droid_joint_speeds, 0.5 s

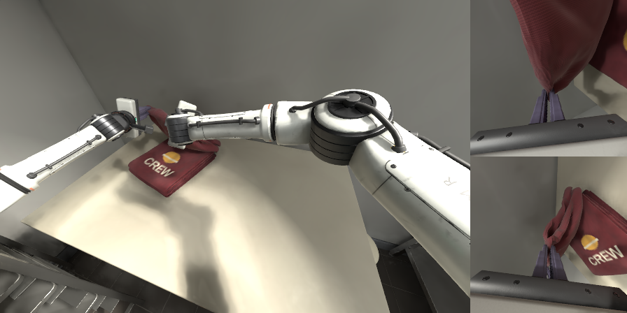R joints 97 -13 -109 62 37 -49 26, 675 199 261, 85 32 -43, -52 32 -79, 7. L joints 63 48 -62 76 14 -32 139, 784 376 258, 96 7 -26, -26 17 -95, 7. Torso joints 405. Base. Head 0 42. Camera 154 0 560, 74 0 -67, 0 -100 0

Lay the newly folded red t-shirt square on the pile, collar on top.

[0.01, 0.09, -0.01, 0.05, -0.01, -0.01, 0.02, 0.95, 0.06, -0.16, -0.02, -0.15, 0.03, 0.04, -0.08, 0.96, 0.000, -0.010, 0.000, 0.103, 0.00, 0.00]
